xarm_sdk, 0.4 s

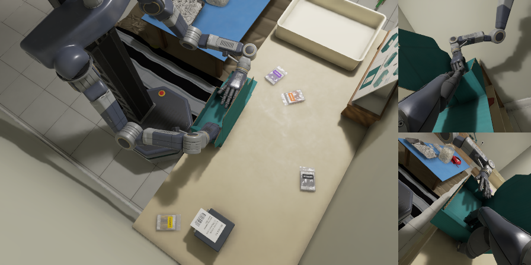R 524 -79 23, 7 1 -100, -7 100 1, 35, tips 16 24 124, 21 73 125, 4 74 125, -12 71 122, -27 73 109. L 483 133 4, -1 -58 -81, -25 79 -56, 29, tips 56 -104 74, 26 -141 100, 4 -153 102, -17 -145 98, -40 -124 84. Base. Camera 795 -418 1194, -26 26 -93, 83 56 -7
right.set_servo_cartesian([524.2, -79.3, 22.6, 179.4, 3.9, -176.3])
right.set_gripper_position(311)
right.move_thumb(15.6, 23.7, 124.1)
right.move_index(20.9, 73.3, 125.4)
right.move_middle(4.4, 74.3, 125.2)
right.move_ring(-12.1, 71.1, 121.7)
right.move_little(-27.1, 72.6, 109.0)
left.set_servo_cartesian([482.6, 133.0, 3.6, -145.5, -9.0, -168.5])
left.set_gripper_position(252)
left.move_thumb(56.5, -103.8, 74.1)
left.move_index(26.1, -141.2, 99.9)
left.move_middle(4.4, -153.4, 101.9)
left.move_ring(-17.4, -144.9, 97.8)
left.move_little(-40.1, -123.7, 83.6)
base.move(0.0, 0.0, 0.0)

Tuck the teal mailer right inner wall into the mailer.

right.set_servo_cartesian([526.4, -84.7, 21.5, 180.0, 3.1, -175.8])
right.set_gripper_position(224)
right.move_thumb(15.5, 29.2, 123.3)
right.move_index(21.0, 67.6, 124.9)
right.move_middle(4.4, 71.0, 124.2)
right.move_ring(-12.1, 68.8, 121.8)
right.move_little(-27.1, 68.6, 109.0)
left.set_servo_cartesian([480.6, 131.2, -9.4, -146.4, -10.9, -168.5])
left.set_gripper_position(271)
left.move_thumb(55.3, -101.8, 77.3)
left.move_index(26.3, -143.4, 96.5)
left.move_middle(4.4, -153.1, 102.3)
left.move_ring(-17.5, -144.8, 97.9)
left.move_little(-40.1, -117.9, 90.4)
base.move(0.1, -0.1, 0.0)
